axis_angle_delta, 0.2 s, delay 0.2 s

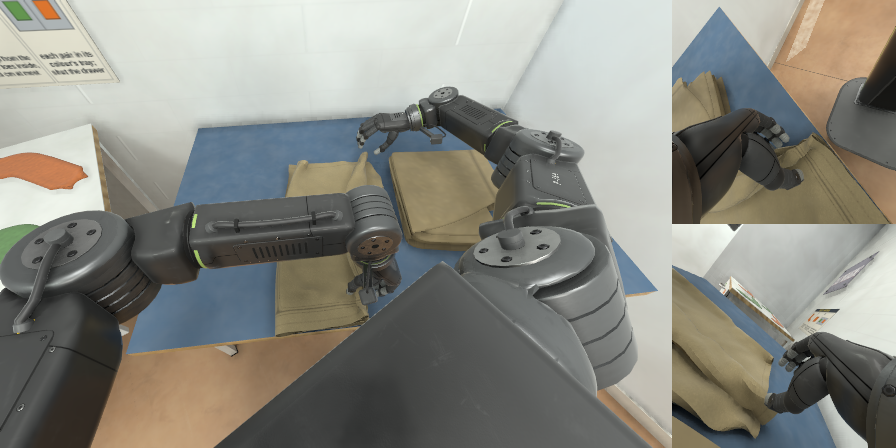R 513 -464 82, 28 44 -85, 46 72 52, 40, tips 13 13 104, 17 66 106, 3 66 105, -11 66 102, -23 68 92. L 221 -195 72, 21 39 -90, 42 79 44, 41, tips 13 -13 104, 18 -66 105, 3 -66 105, -11 -66 103, -24 -67 92. Base. Head -37 54. Camera 111 -48 531, 46 -35 -81, -60 -80 0

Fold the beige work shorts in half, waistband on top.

right position: -1.6 1.6 2.6; rotation: -0.85 0.53 0.00 11.8; gripper: 4.0; thumb: 0.0 -0.1 0.0; index: 0.0 0.1 -0.1; middle: 0.0 0.0 0.0; ring: 0.0 0.0 0.0; little: 0.0 0.0 0.0
left position: 1.9 2.9 3.6; rotation: -0.70 0.29 0.66 11.9; gripper: 4.0; thumb: 0.0 0.0 0.0; index: 0.0 0.0 0.0; middle: 0.0 -0.1 0.0; ring: 0.0 0.0 0.0; little: 0.0 0.0 0.0
base: 0.0 0.0 0.0
head: 0.1 0.0
